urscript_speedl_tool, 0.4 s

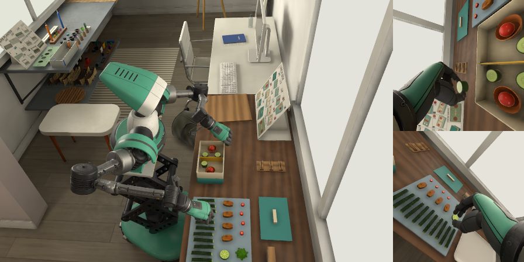R -56 1157 698, 0 100 0, 100 0 9, 11, tips 15 33 125, 24 60 125, 6 60 125, -10 40 66, -21 39 60. L 79 1218 1188, 41 85 34, -64 0 77, 16, tips 15 -24 124, 15 -68 126, 6 -44 69, -9 -41 61, -21 -40 55. Base. Camera 2214, -5 69 72, 100 7 0

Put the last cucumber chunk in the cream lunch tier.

speedl(in_tool([0.000, 0.000, 0.000, 0.00, 0.00, 0.00]), a=5) # right
rq_move(223) # right
set_thumb([0.000, 0.000, 0.000]) # right
set_index([0.000, 0.000, 0.000]) # right
set_middle([0.000, 0.000, 0.000]) # right
set_ring([0.000, 0.000, 0.000]) # right
set_little([0.000, 0.000, 0.000]) # right
speedl(in_tool([0.169, -0.072, -0.119, -0.06, 0.00, -0.10]), a=5) # left
rq_move(250) # left
set_thumb([-0.003, 0.004, 0.002]) # left
set_index([0.000, 0.000, 0.000]) # left
set_middle([0.000, 0.000, 0.000]) # left
set_ring([0.000, 0.000, 0.000]) # left
set_little([0.000, 0.000, 0.000]) # left
set_base([0.000, 0.000, 0.000])
